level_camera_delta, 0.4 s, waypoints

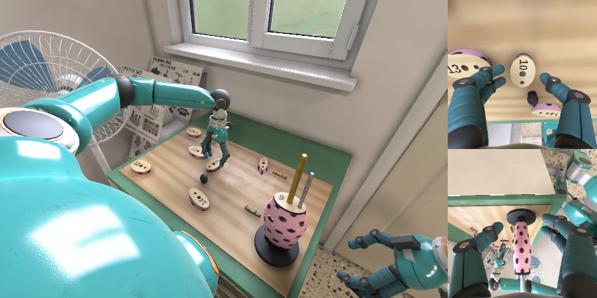R 261 442 177, -46 83 31, -56 0 -83, 64, tips 0 -41 145, 12 40 147, -12 40 147. L -40 518 586, -10 99 -10, 71 0 -71, 58, tips 0 38 145, 12 -37 146, -12 -36 147. Base. Camera 564, -1 63 78, 100 1 0

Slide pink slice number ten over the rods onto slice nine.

R500500500500500500501m500500500 L501513500500500500498t500498500i500502500m500501500 B500500500
